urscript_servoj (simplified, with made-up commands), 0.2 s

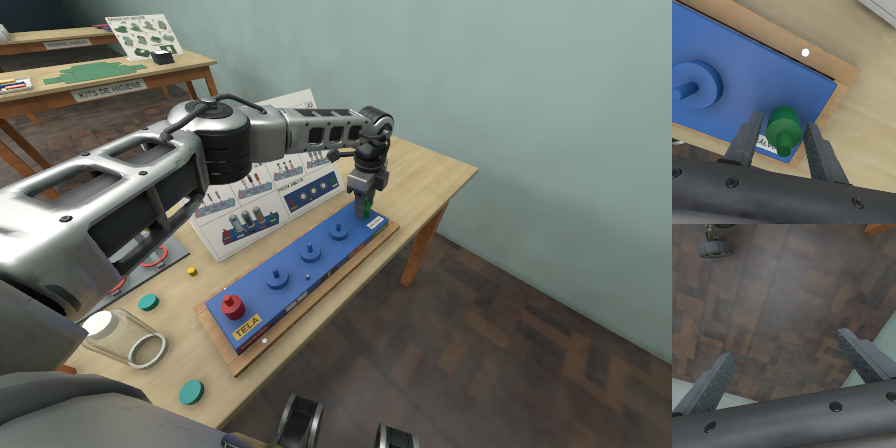R joints 138 90 -119 112 -83 107 -72, 330 -431 229, 1 0 -100, 100 9 1, 110. L joints 87 7 -102 49 -84 79 114, 572 66 64, 0 0 -100, 95 -31 0, 45. Torso joints 350. Base. Head 15 46. Camera 118 21 465, 67 18 -72, 26 -97 0
right: servoj([2.4083, 1.5741, -2.0844, 1.9540, -1.4464, 1.8645, -1.2571])
right: rq_move(0)
left: servoj([1.5228, 0.1222, -1.7791, 0.8542, -1.4655, 1.3783, 1.9866])
left: rq_move(151)
set_torso([0.350])
set_base([0.000, 0.000, 0.0000])
set_head([0.2593, 0.7999])

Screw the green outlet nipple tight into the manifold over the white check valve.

left: servoj([1.5259, 0.1217, -1.7865, 0.8542, -1.4583, 1.3751, 2.4484])
set_head([0.2581, 0.7991])
